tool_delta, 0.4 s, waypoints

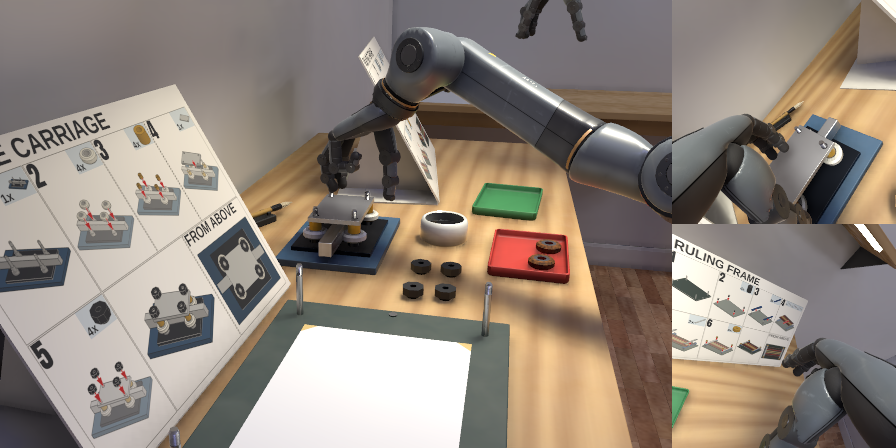R 411 101 1366, 0 100 0, -74 0 68, 96, tips 17 -13 122, 29 106 123, 6 107 125, -18 107 121. L 39 293 989, -1 100 -1, 83 0 -56, 73, tips 17 -1 124, 28 -90 125, 6 -92 125, -13 -40 67. Camera 395, 0 34 94, 100 0 0

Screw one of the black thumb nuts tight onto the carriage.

R500501500 L489548500499500550472t500486500i499513500m500513500r500500500
